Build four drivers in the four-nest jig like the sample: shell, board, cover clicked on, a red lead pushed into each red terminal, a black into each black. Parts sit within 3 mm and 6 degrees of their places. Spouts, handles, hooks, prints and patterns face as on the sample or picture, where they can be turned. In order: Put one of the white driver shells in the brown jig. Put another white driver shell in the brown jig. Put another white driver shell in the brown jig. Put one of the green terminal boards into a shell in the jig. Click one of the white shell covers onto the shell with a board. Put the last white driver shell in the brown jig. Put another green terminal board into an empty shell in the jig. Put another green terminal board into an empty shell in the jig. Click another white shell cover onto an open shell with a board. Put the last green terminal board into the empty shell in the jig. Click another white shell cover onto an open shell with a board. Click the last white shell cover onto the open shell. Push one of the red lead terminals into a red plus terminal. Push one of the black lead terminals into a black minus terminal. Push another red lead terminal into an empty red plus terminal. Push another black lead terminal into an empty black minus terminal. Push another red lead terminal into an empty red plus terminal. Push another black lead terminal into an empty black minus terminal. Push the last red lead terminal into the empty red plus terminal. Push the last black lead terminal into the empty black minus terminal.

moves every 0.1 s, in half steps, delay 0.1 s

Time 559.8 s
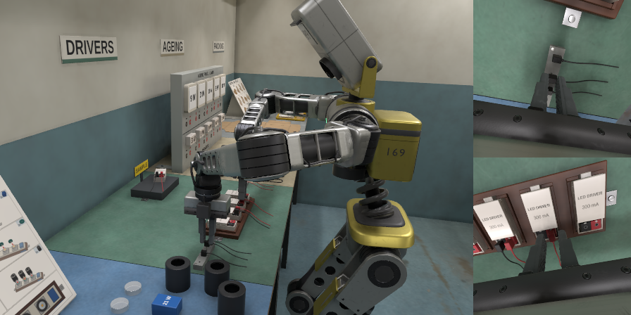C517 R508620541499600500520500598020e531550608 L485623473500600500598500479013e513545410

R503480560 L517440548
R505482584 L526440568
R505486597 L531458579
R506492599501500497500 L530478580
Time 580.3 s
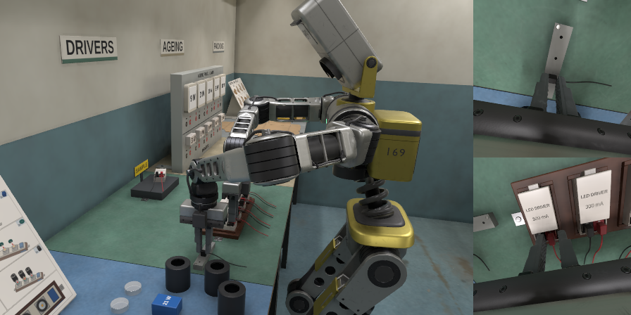C517 R501624504500600500521500598020e519554573 L483628465500600500598500479013e516546406

R501458511 L501488502
R508448523502500499538 L502474504
R514438547 L507460512
R521434568 L515450528
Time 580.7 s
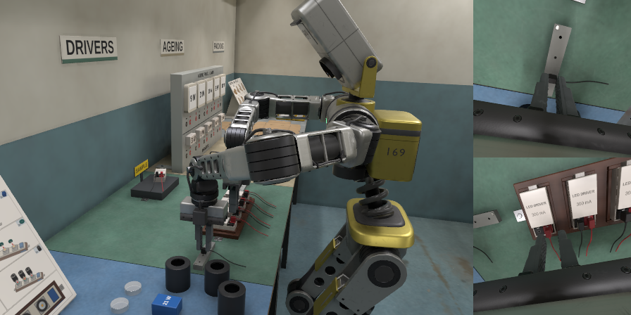C517 R502614508500600500521500598044e519547579 L483624465500600500598500479013e517545406

R524428578 L530452559e480474522
R525428580499500498500 L540462583e463474545
R525442580 L546480593e454478562
R524464578 L549496594500500500500
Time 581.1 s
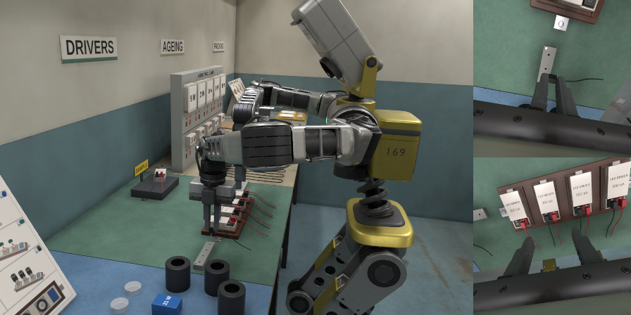C517 R507599524500600499521501598058e525540597 L490615479500600500598500479013e510540415

R524482578 L544506590
R522492579 L538512579
R522498579 L529512557
R524500578 L519508535
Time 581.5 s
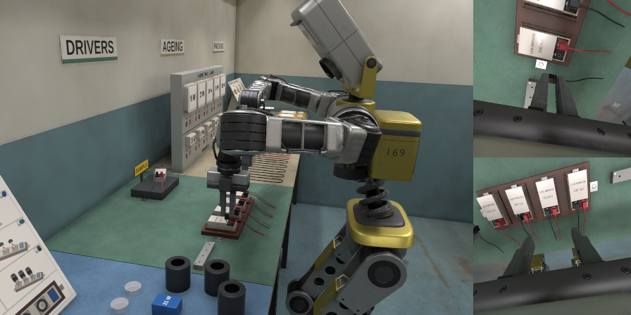C517 R512595541500600499521501598058e535539613 L499617497500600499598500479013e501540429

R524504578e558500564 L509504516
R524506578
R524506578
R524508578
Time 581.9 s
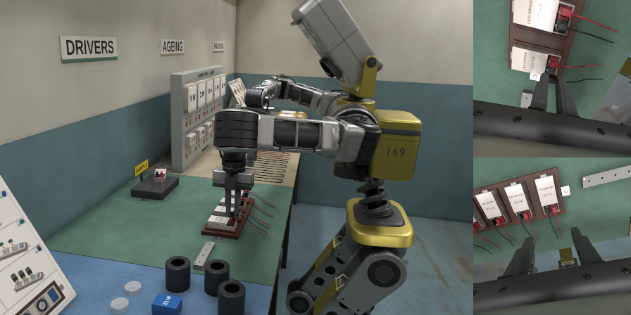C517 R517596558500600499521501598058e548540626 L501617500500600500598500479013e501540431

R522508579
R523510576
R523512572
R519510565
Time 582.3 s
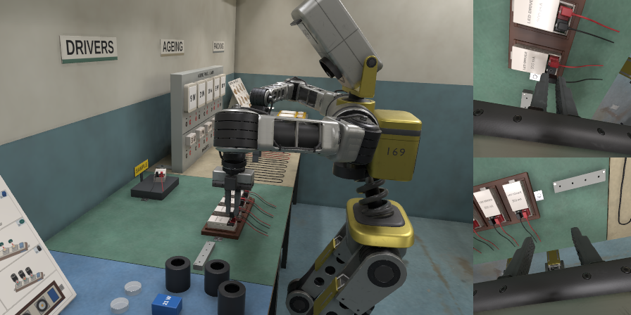C517 R522598575500600499521501598058e565544636 L501617500500600500598500479013e501540431

R514508547
R509504529
R503502514
hold
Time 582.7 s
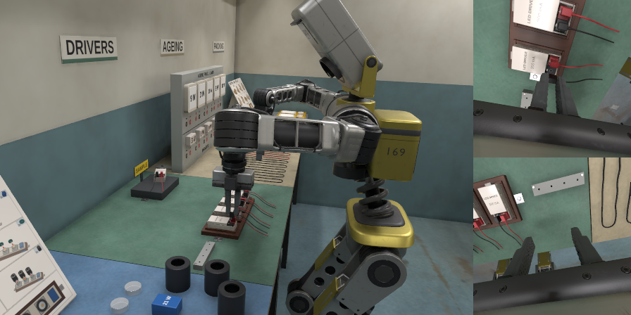C517 R525600584500600500521500598058e572545639 L501617500500600500598500479013e501540431

hold
hold
L500506500
L500512500
L500514500
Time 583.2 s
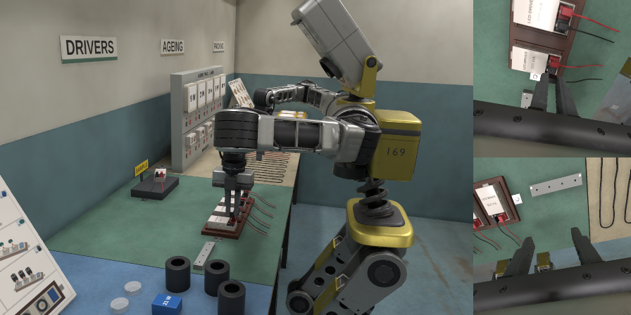C517 R525600584500600500521500598058e572545639 L501618500500600500598500479013e500541431

L500512500
L500512500
L500512500
L500514500
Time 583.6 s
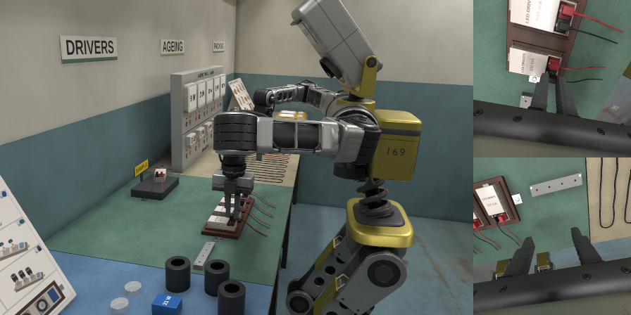C517 R525600584500600500521500598058e572545639 L501621500500600500598500479013e500542432

L500518500
L500522500
L500526500
hold
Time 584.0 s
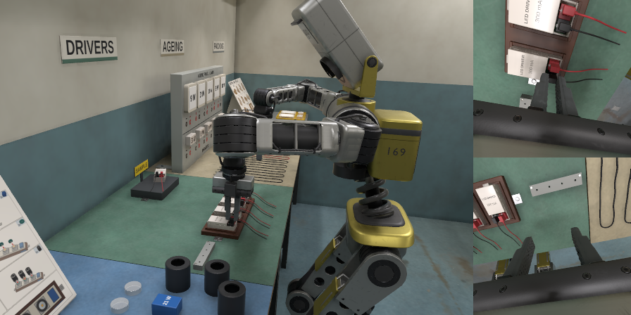C517 R525599584500600500521500598058e572545639 L501623500500600500598500479013e500544432

hold
hold
L500508500
L500500500
L500498500
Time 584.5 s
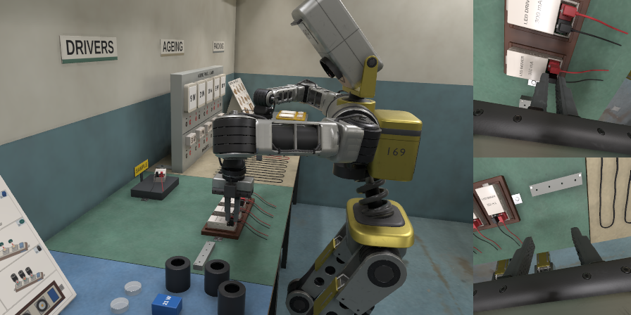C517 R525600584500600500521500598058e572545639 L500623500500600500598500479013e500544432

L500498500500500500512
hold
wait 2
L500498500
L500488500
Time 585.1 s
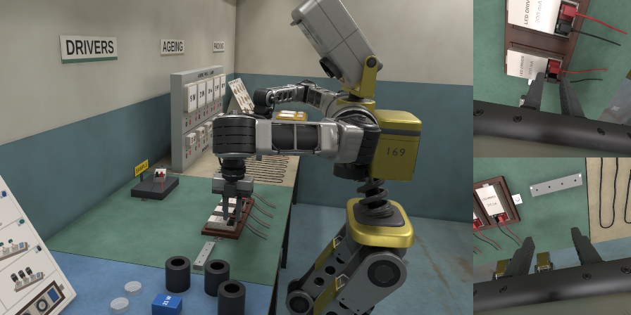C517 R525600584500600500521500598058e572545639 L500623500500600500598500479025e500543432

L502474499e504480498
L501460490
L499448478500500500540
L498438455500500500540
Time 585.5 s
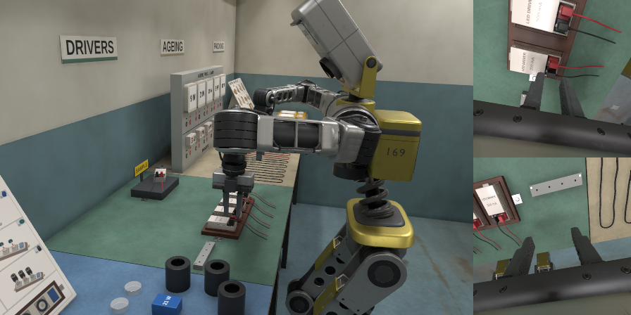C517 R525600584500600500521500598058e572545639 L501616499500600500598500479025e502539429

L500434434500500500540
L501428427500500500535
L501428427
L501446431
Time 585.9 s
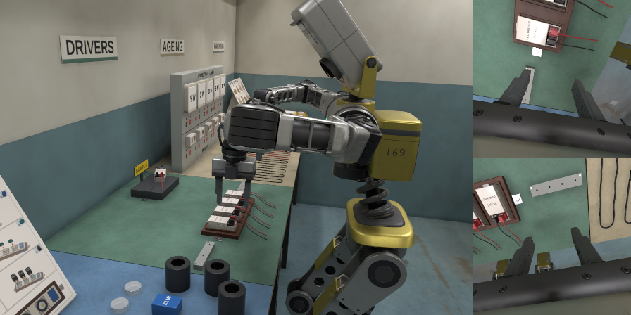C517 R525600584500600500521500598058e572545639 L501601485500600500598500479089e513535413

L501472438e548500446
L498492455
L499500473
L500502488
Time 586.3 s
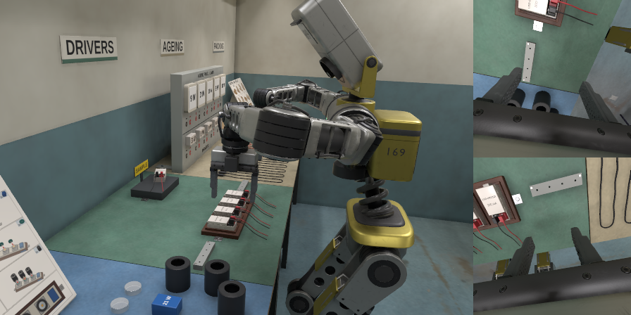C517 R525599584500600500521500598058e572545639 L501596474500600500598500479090e521535404

L500502496
hold
hold
hold
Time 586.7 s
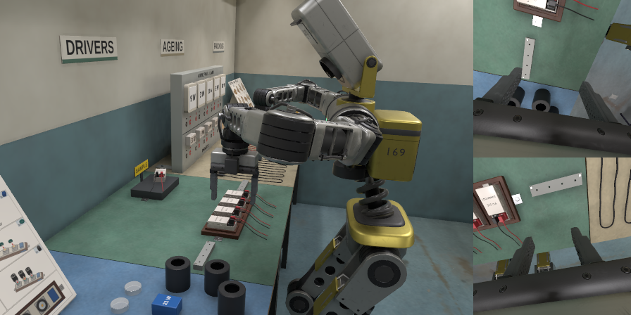C517 R525600584500600500521500598058e572545639 L501596473500600500598500479090e521536404

hold
hold
hold
hold
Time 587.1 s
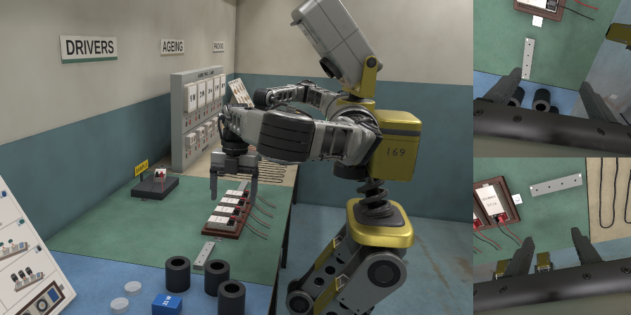C517 R525600584500600500521500598058e572545639 L501596473500600500598500479090e521536404

hold
hold
hold
hold
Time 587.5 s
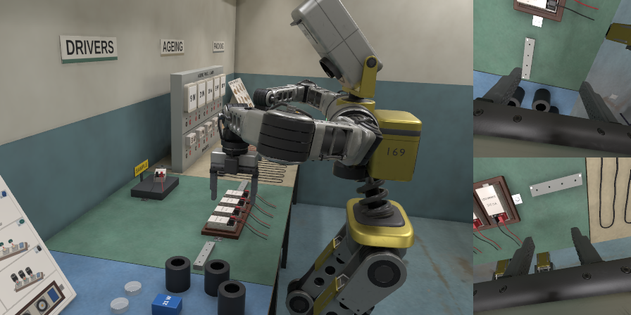C517 R525600584500600500521500598058e572545639 L501596473500600500598500479090e521536404

done
